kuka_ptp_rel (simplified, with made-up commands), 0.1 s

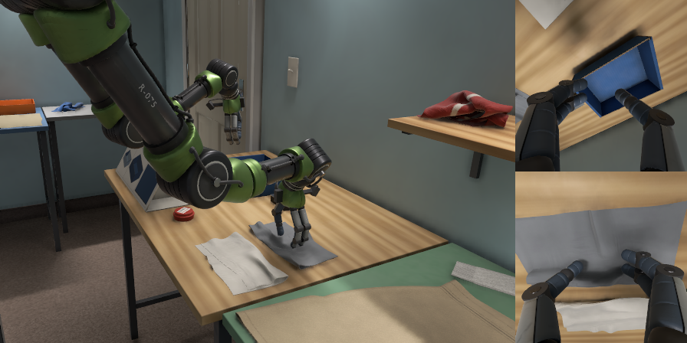R joints -18 27 62 38 -80 101, 600 16 27, 0 -2 -100, 5 -100 2, 55, tips 0 -35 145, 12 37 146, -12 37 146. L joints 18 26 90 -18 -74 -148, 658 436 187, 14 0 -99, 65 75 9, 40, tips 0 29 146, 12 -28 147, -12 -28 147. Torso joints 648. Base. Camera 22 -824 537, 47 82 -32, 87 -49 3

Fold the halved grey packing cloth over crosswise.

R: PTP_REL {A1 -0.01, A2 0.11, A3 -0.49, A4 0.04, A5 0.31, A6 -0.23}
R: GRIP(63.8)
L: GRIP(39.5)
